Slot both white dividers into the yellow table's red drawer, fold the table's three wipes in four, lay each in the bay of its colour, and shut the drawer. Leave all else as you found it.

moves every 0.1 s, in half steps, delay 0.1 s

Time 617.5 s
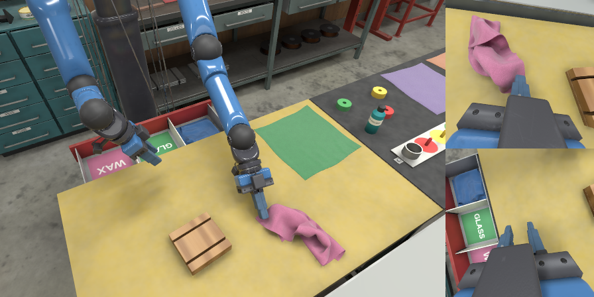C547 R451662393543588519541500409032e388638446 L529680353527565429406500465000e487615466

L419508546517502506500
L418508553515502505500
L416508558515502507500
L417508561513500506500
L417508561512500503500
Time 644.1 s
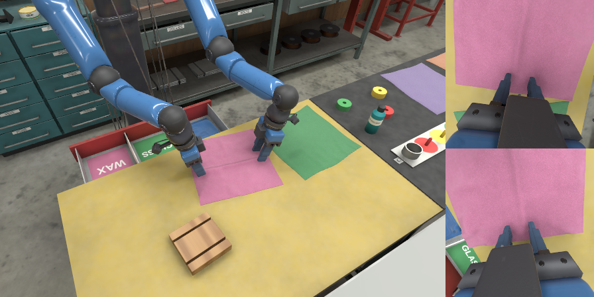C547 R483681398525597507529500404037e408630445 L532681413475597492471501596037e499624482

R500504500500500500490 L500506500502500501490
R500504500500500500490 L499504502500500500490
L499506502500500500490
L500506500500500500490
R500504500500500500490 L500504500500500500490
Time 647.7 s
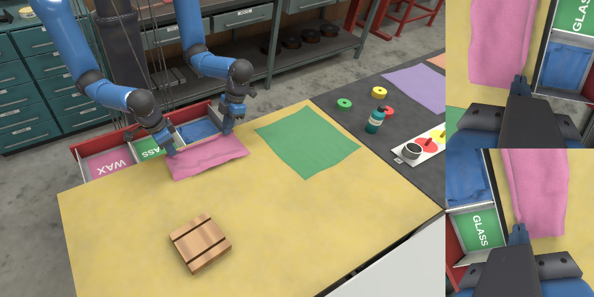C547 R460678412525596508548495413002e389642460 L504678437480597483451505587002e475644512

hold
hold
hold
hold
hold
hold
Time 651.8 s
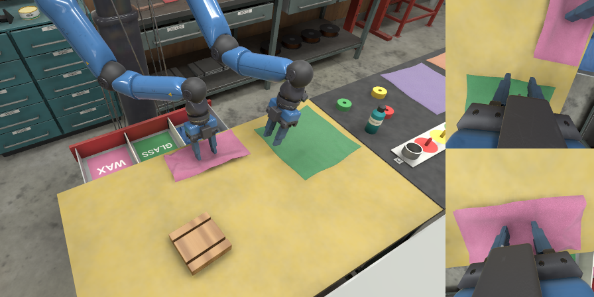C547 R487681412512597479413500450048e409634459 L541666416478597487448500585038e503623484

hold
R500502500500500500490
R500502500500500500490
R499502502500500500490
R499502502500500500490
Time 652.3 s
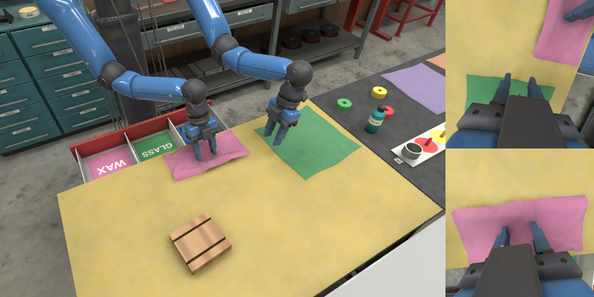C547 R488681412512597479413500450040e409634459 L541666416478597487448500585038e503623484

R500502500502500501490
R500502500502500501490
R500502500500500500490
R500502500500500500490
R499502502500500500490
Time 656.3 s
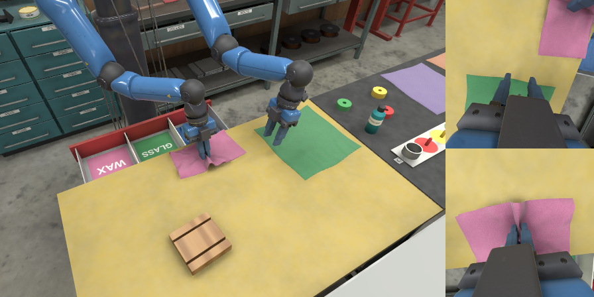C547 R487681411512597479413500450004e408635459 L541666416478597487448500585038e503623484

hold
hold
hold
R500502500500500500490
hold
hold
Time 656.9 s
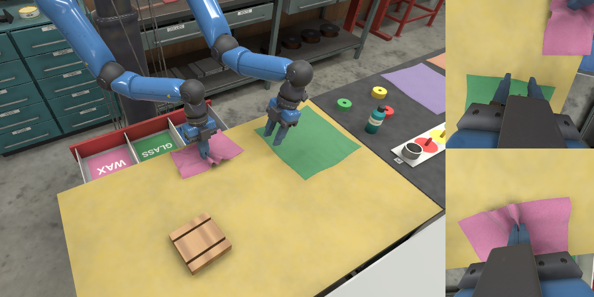C547 R487681411513597479413500450003e408635459 L541666416478597487448500585038e503623484

hold
R499460502503500503500
R497416501505500504500
R490398502500500500500
R481402509493500497500
R469408514489502495500
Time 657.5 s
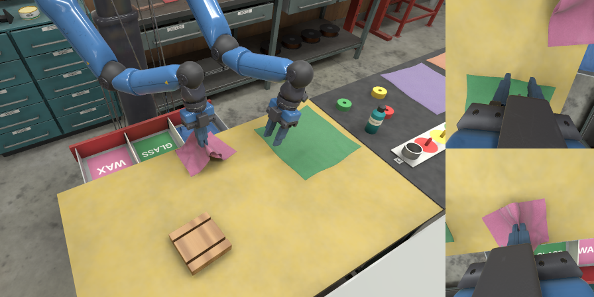C547 R485664412512597479413500450003e410633458 L541666416478597487448500585038e503623484

R459416516486502491500
R448440522484502488500
R434464529484502488500
R421488534488502492500
R413506537491502496500
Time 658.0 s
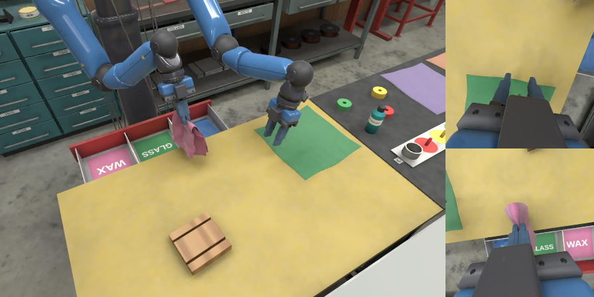C547 R471648418521592466413502451003e401639464 L541666416478597487448500585038e503623484

R408516537
R405520538
R407524539502500501500
R407526539505500504500
R410530538509500509500
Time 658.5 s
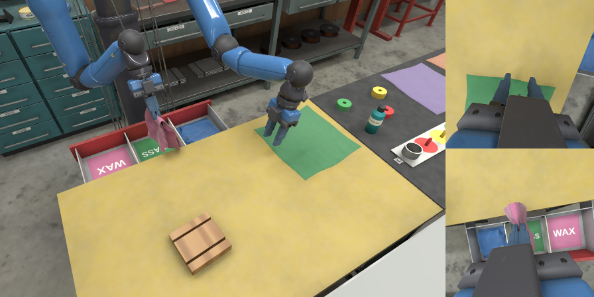C547 R446653428522591464413502451003e376646476 L541666416478597487448500585038e503623484

R413536535515500511500
R425552529522500515500
R441562523526500516500
R467542514519502511500
R491514505
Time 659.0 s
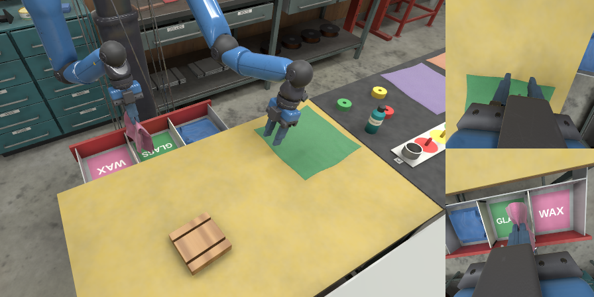C547 R426666436511597481413500451003e359645485 L541666416478597487448500585038e503623484

hold
hold
hold
hold
hold
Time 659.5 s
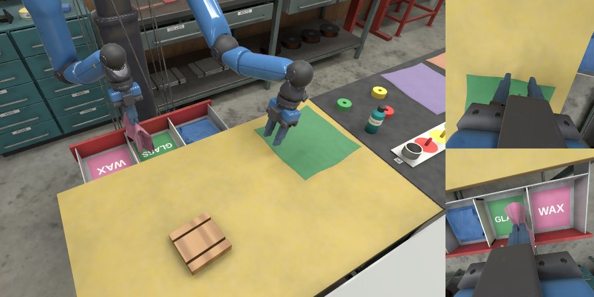C547 R426667436510598482412500452003e359645485 L541666416478597487448500585038e503623484

hold
hold
hold
hold
hold
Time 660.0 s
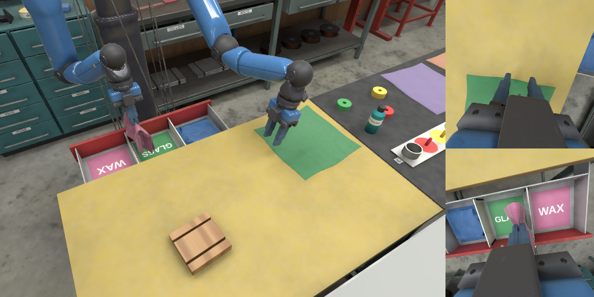C547 R426667436510598482412500452003e359645485 L541666416478597487448500585038e503623484

hold
hold
hold
hold
hold
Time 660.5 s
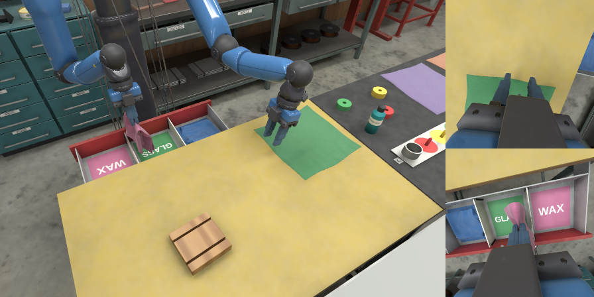C547 R426667436510598482412500452003e359645485 L541666416478597487448500585038e503623484

R478512481502500501500
R455526464503500503500
R449532459503500503500
R448532460
R448536465502500501500
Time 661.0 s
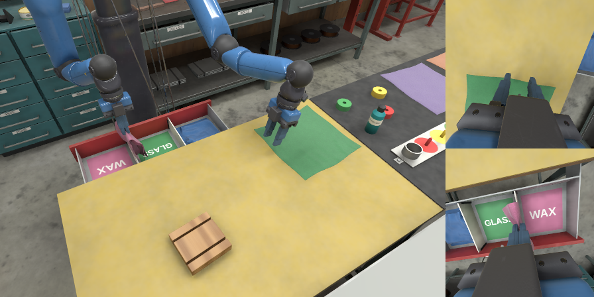C547 R417672429509598484412500452003e358645488 L541666416478597487448500585038e503623484

R448540469
R449542472
R449542472
R451542473
R454544475
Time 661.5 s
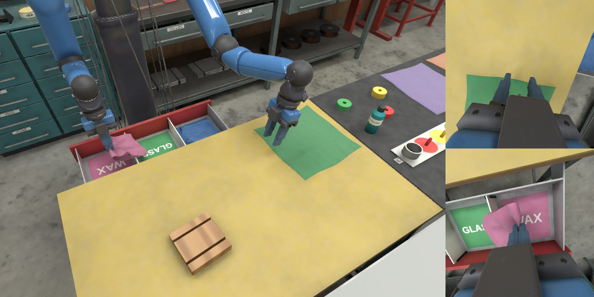C547 R402684420509599486412501452003e358644496 L541666416478597487448500585038e503623484

R456544475
R458542476
R463544481
R468544483
R475544486
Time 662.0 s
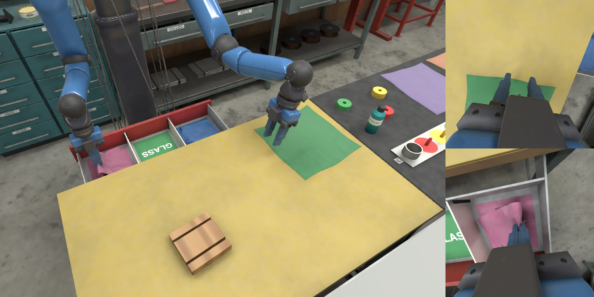C547 R391696414509599485412501452003e362643499 L541666416478597487448500585038e503623484

R483542490
R489526495
R496508498
hold
hold
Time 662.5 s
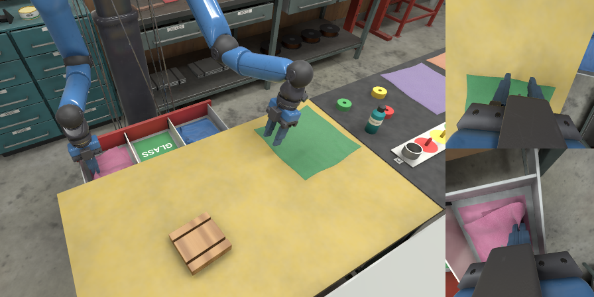C547 R388703412508599485412500452003e364644499 L541666416478597487448500585038e503623484

R500498500500500500525
hold
hold
hold
hold
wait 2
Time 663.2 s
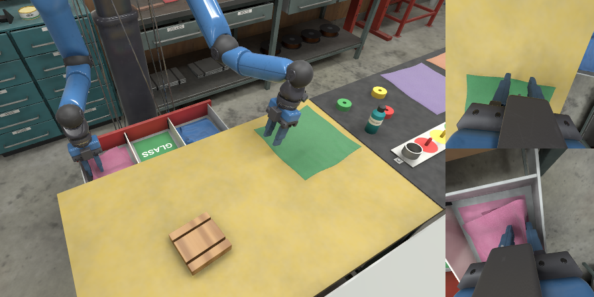C547 R388703412508599485412500452028e364644499 L541666416478597487448500585038e503623484

hold
R500454500
R500408500
R503394499
R510398498500496500509
R534412494500484500500
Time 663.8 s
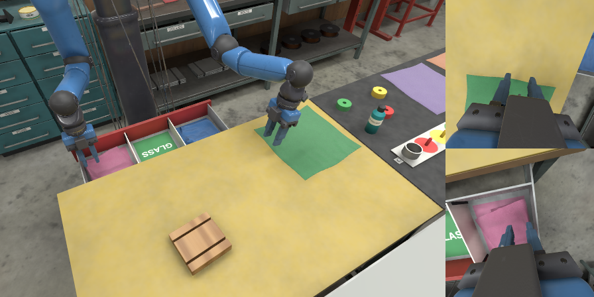C547 R388688412508598485412500452028e364644497 L541666416478597487448500585038e503623484

R559426487499472497500
R578436483495464496500
R588444481492460494500
R593456479490456493500
R598468479490454493500
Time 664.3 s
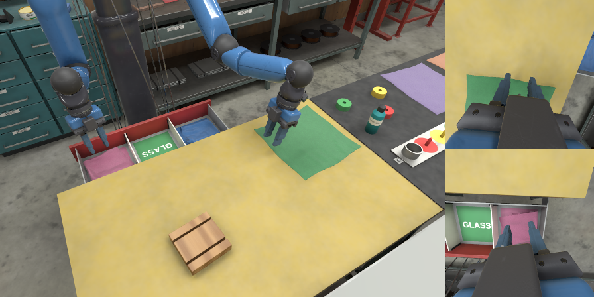C547 R405668409515598484428499431037e367646484 L541666416478597487448500585038e503623484

R600482480494452495500
R602492479497452497500
R606496476502452501500
R608498477505450503500
R605498478507450503500
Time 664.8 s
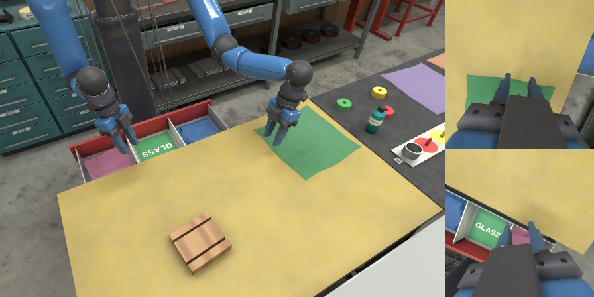C547 R433663403524596489465498406037e378645466 L541666416478597487448500585038e503623484

R602498479507450503500
R603498477504450502500
R603498477501452498500
R602500479500452496500
R602502479498452495500
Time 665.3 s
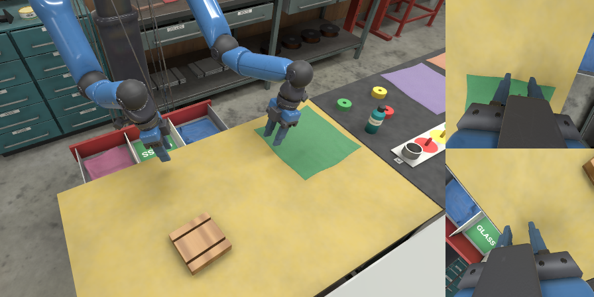C547 R462663397523597505512502401037e398636448 L541666416478597487448500585038e503623484

R603504477497460497500
R601506476499468497500
R597508476499474497500
R590510477497478497500
R561508486499486497500
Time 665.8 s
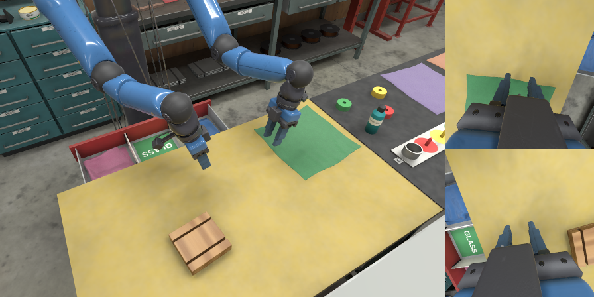C547 R490665391522597513547501412037e417619436 L541666416478597487448500585038e503623484

R523502493499494497500
hold
R498500499
hold
R500500500 B500503500
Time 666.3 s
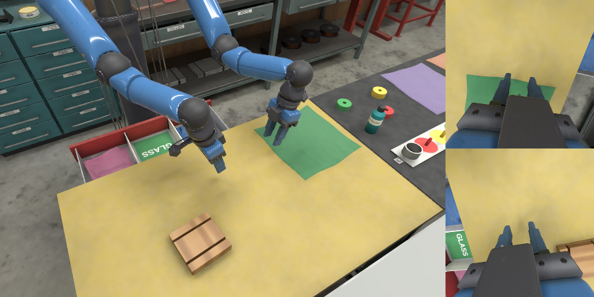C547 R497665389522597514553500415037e423611433 L541666416478597487448500585038e503623484

B500512501
B500523501
B500533501
B500541502
B500548502
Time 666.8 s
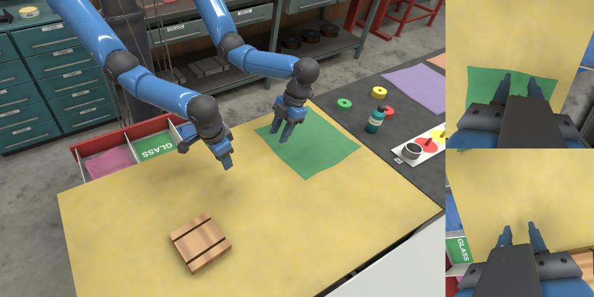C547 R505666393523596514553500415037e431612437 L549666420478597487448500585038e511623488

B500553502
B500556502
B500556502
B500554502
B500550502
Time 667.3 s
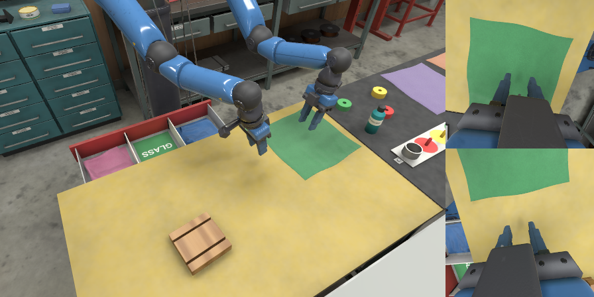C547 R532666408522597514553500416037e458612451 L576666436478597486447500585038e537623503

B501544501
B501537501
B500528501
B500517501
B500507500
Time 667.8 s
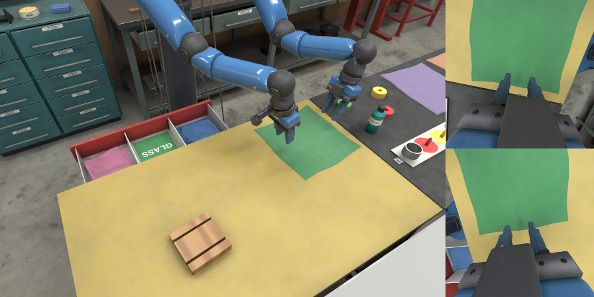C547 R554666420522597514554500416037e478612462 L597666447478597486447500585038e557623514

hold
hold
hold
hold
hold
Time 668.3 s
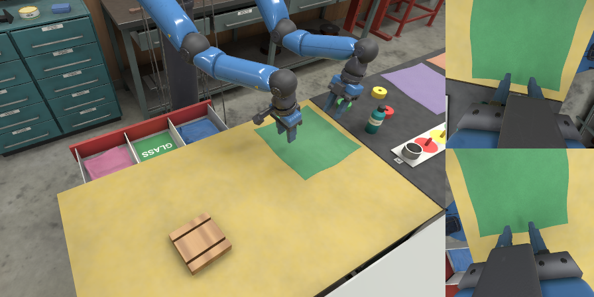C547 R554666420522597514554500416037e480612463 L597666448478597486447500585038e559623515

hold
hold
hold
R496528498 L498526499
R495554497500502500500 L499552497
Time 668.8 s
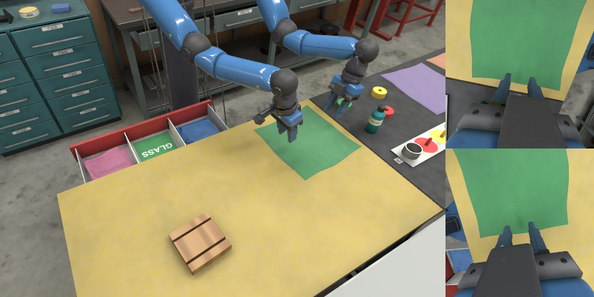C547 R555666421522597514554500416037e480612463 L598666448478597486447500585038e559623515

R495560497 L500558500
R497552497 L501550498
R496542498 L500542500
R498528499 L498530499
R500514500 L497516501
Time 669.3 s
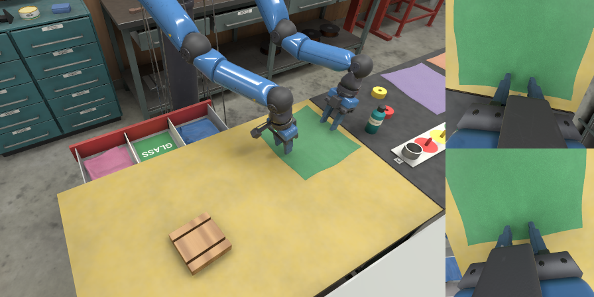C547 R554680420522597514553500415037e480611462 L598680448478597486447500585038e558624516

R500504500
L500502500
R500502500500500500490 L500502500500500500490
R499502502500500500490 L500502500500500500490
R499502502500500500490 L500502500500500500490
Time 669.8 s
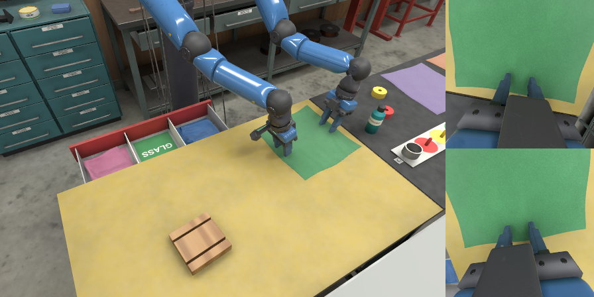C547 R554681420522597514553500415037e480610462 L598681448478597486447500585038e558624516

hold
R500502500500500500490
R500502500500500500490 L500502500500500500490
R500502500500500500490 L500502500500500500490
R500502500500500500490 L500502500502500501490
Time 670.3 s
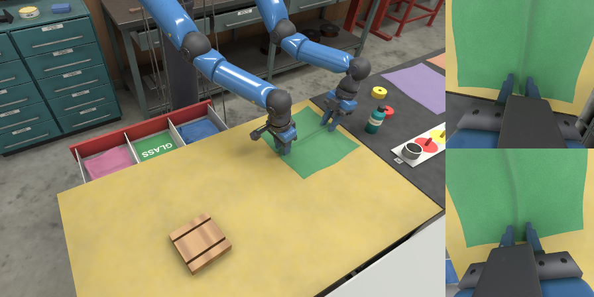C547 R553681420522597513553500415027e480611462 L598681448479597486447500585028e558624516

R500502500500500500490
R500502500502500501491 L500502500500500500490
R500502500502500501491 L500502500500500500491
R500502500500500500493 L500502500500500500493
L499502502500500500495
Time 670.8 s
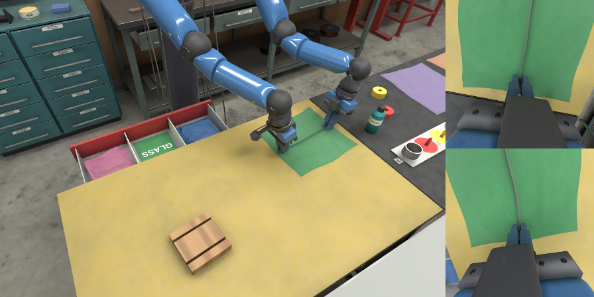C547 R554681420522596514553500415007e480610462 L598681447479597486447500585004e558624516

hold
hold
R500502500500500500495
hold
hold
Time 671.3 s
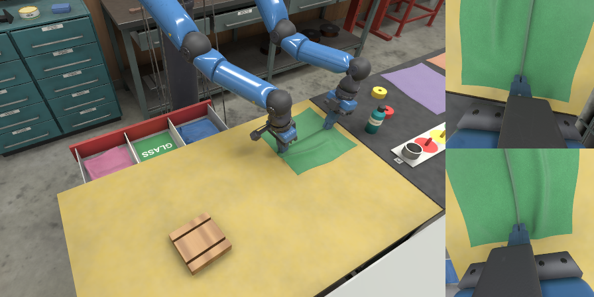C547 R554681420522596514553500415002e480610462 L598681448479597486447500585002e558624516

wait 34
R498474499493500497500 L498472499493500497500
R496444498484500492500 L496442498485500493500
R494428499481500489500 L494428499481502489500
R486414498477502487500 L487414494475502486500
R474404495472504485500 L479404488472504485500
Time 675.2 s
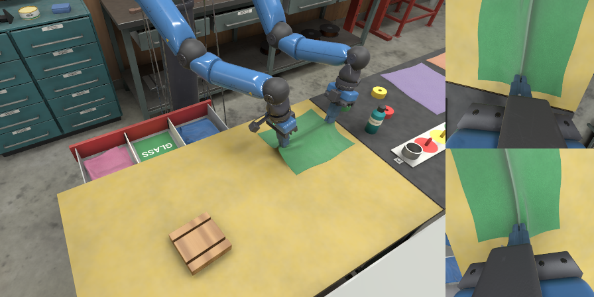C547 R553672419527596505553489416002e475619467 L597672447483596477448511584002e555628520

R468408494471504482500 L473408487473504483500
R464422497474504484500 L467424491474504486500
R456460510484504491500 L456460504484504492500
R446498526496504498500 L449500520498504499500
R443526538505502503500 L447528535505502503500
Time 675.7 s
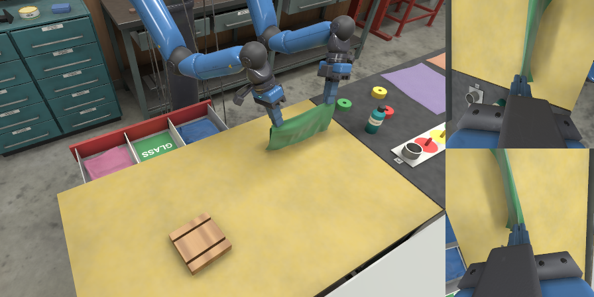C547 R544651420540590483547464419002e464631476 L589651446495590456453536581002e547634526

R447542544509502504500 L448542540509502504500
R456554548514502509500 L456552548515502507500
R463560551519500511500 L463558551517500510500
R469562554521500512500 L469562552521500512500
R471562553521500512500 L471564553521500512500
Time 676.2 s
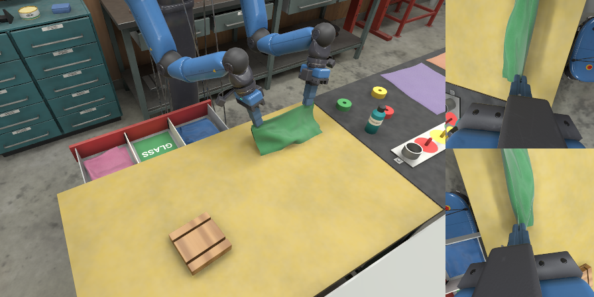C547 R530663432535593491547475415002e453638484 L576663457489593466453525584002e538640535

R473562549521500512500 L473562549521500512500
R475558544519500511500 L477558545521500512500
R484534526513500506500 L486534526513500506500
R494510508505500503500
hold
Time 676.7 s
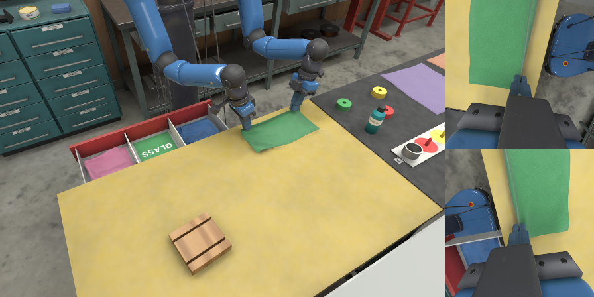C547 R524678443526596508548494413002e449640488 L569678469480596483451506587002e534642540

hold
L500500500
hold
hold
hold
R500500500500500500526 L500498500500500500526
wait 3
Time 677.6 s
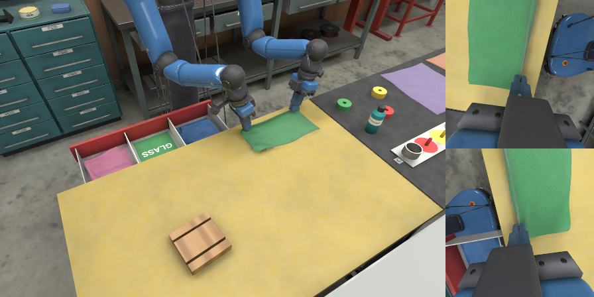C547 R524678443525596508548495413002e449640488 L569678469480596483451506587002e534642540

hold
hold
hold
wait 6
L501500503
hold
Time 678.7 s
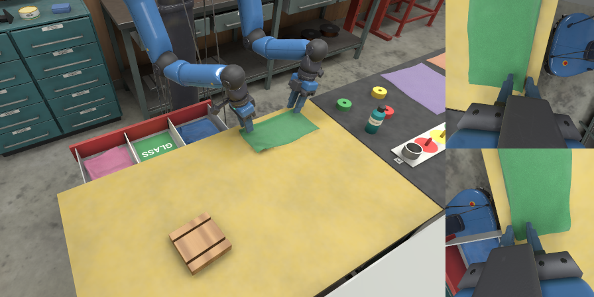C547 R524678443525596508548495413028e449640488 L569678469480596483451506587028e534642540

L500498500
hold
R498494499498500499521 L502494501500500500509
R492466494491506496500 L515468507493500497500
R489440491486514491500 L527440513484500491500
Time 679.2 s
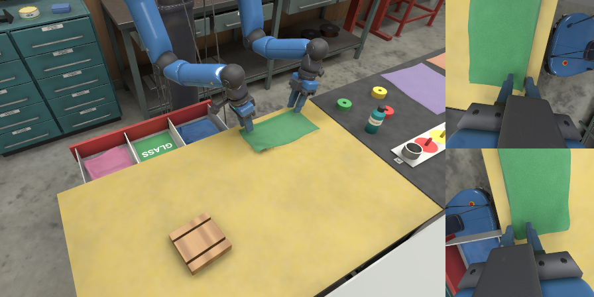C547 R523677443526596507548493412028e449640488 L570677469480596482451506587029e534642540

R505446494492532494500 L527444513484498491500
R528464497501548498500 L523464506487498494500
R540478499504554500500 L522480499493498497500
R540486499507556499500 L523488497496496498500
R538494500507556499500 L522494499
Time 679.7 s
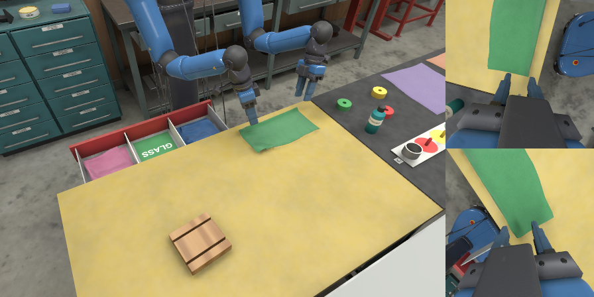C547 R528666442528596493511489401049e451640489 L577665471487595471451519585037e535642542

R538498500505556498500 L522498501500498500500
R537500502505556498500 L522498501500496500500
R537498502505556498500 L522500501
R537498502504556500500 L522500501501496503500
R537500502506556501500 L522500499505496504500
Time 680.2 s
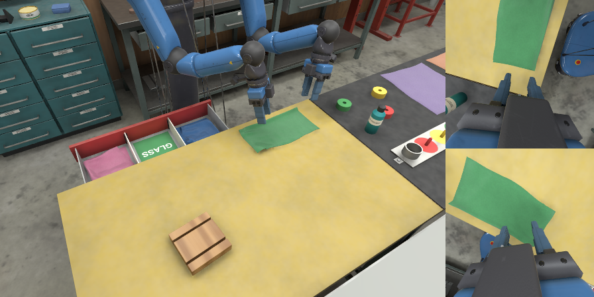C547 R539665442523596484458495409049e459637488 L583665471487595470448519583037e538642541

R539500502507556499500 L522500499
R541504501505556498500 L522498499502498501500
R547516502505556498500 L526494501500496500500
R553526505505552498500 L530490503498496499500
R535518505503532499500 L522492501
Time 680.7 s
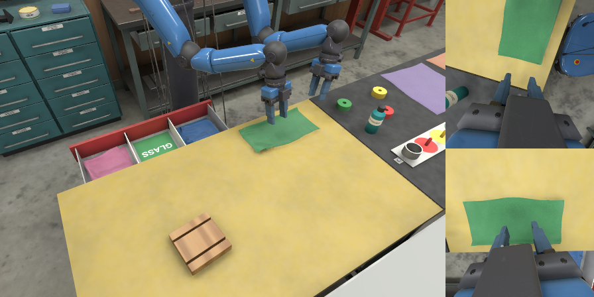C547 R551668442514597480418500443049e471630487 L590664471486595472445517582037e543640538

hold
hold
hold
hold
R497532503
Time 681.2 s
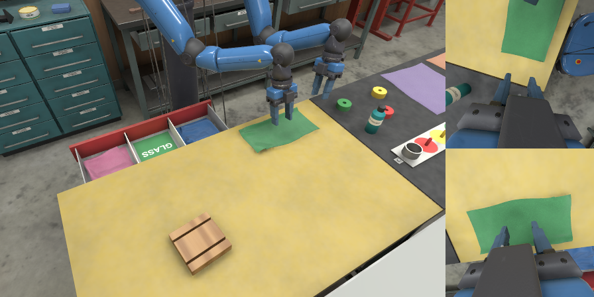C547 R554670443512597479413500451049e475628486 L592664471487595471445517582037e545639537

R494560504
R492558503
R496538500
R497520501
hold
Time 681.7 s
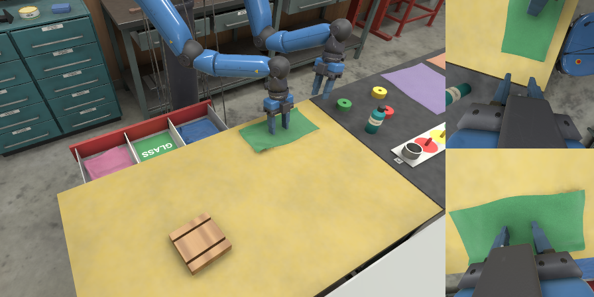C547 R553681443512597479413500451049e472630487 L592664471487595471445517582037e545639537

hold
R500502500500500500490
R500502500500500500490
R500502500500500500490
R500502500500500500490
R500502500500500500490
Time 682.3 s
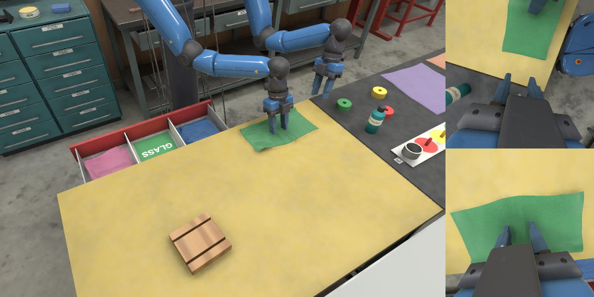C547 R553681443512597479413500451039e472630487 L592664471487595471445517582037e545639537

R500502500500500500490
R500502500500500500490 L500500500
R500502500500500500490
R500502500500500500490
R499502502500500500490
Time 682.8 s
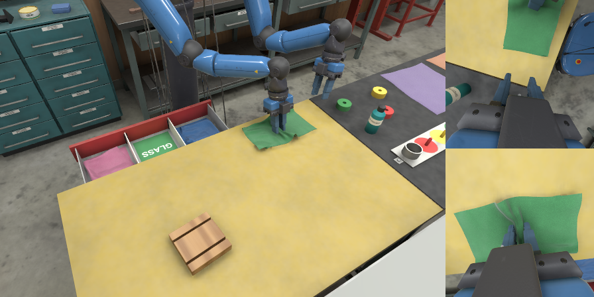C547 R553681443512597479413500451020e472630487 L592664471487595471445517582037e545639537

R497502501500500500493
R498502499500500500495
hold
hold
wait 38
R498456499503500503500
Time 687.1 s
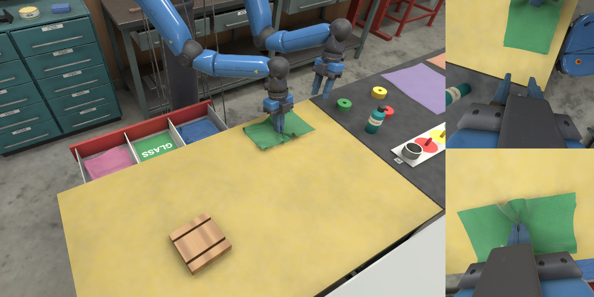C547 R553681444513597479413501451004e472630488 L592664471487595471445517582037e545639537

R494410499505500504500
R484392501498500499500
R469396505492502494500
R454406510488500492500
R442420511485500493500
